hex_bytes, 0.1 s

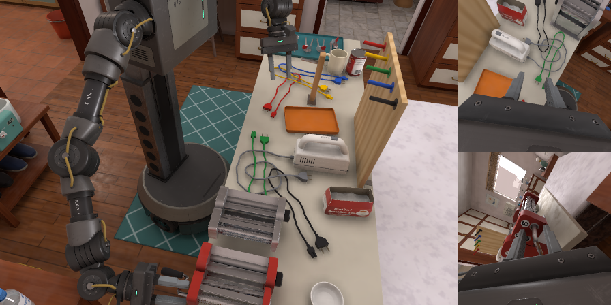R -111 804 260, 99 12 -8, -15 76 -63, 35. L 170 598 879, 11 86 -49, -99 7 -10, 42. Camera 888, 0 74 67, 100 0 0

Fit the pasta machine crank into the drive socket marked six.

7FD7FB7E57FF80180096A8028028017FF8008019EB
